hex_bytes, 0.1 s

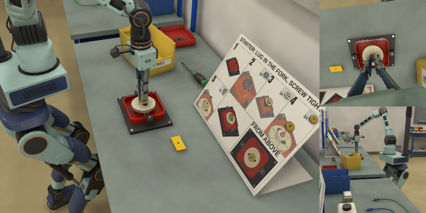R -56 643 863, 0 100 1, -46 -1 89, 10. Base. Camera 729, 0 63 78, 100 0 0

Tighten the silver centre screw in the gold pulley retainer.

7FC80180280C7F8AE4F36800800800
